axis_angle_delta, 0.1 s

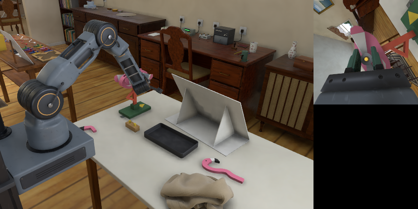R 652 147 1000, 67 69 -25, -34 -1 -94, 28. Base. Camera -228 -827 1556, 63 62 -47, 70 -71 1

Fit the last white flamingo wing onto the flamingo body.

position: 0.1 0.5 0.1; rotation: -0.02 -1.00 0.01 5.2; gripper: 0.0
base: 0.0 0.0 0.0
